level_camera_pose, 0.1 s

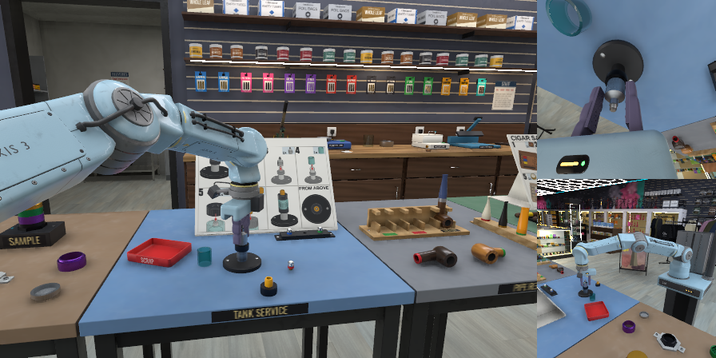R -55 276 710, -1 100 1, 34 0 94, 33. Camera 348, 0 20 98, 100 -1 0
R486569427499600501534500594033

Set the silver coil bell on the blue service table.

R488569426499600500574501567033
